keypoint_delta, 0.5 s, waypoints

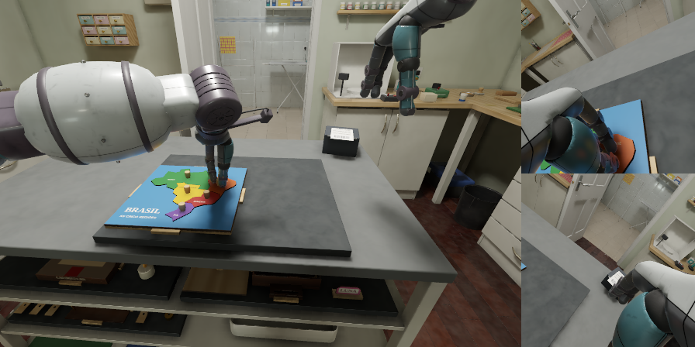R 237 95 466, 0 100 0, -4 0 100, 119, tips 21 -14 152, 30 130 154, 6 130 155. L -103 315 533, -1 100 -3, 34 -3 -94, 1, tips 23 -48 153, 30 -68 151, 5 -71 151. Camera 374, 0 49 87, 100 0 0

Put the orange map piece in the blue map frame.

R500500500 L500498500503500492498501508t500506500i500495500m500495500
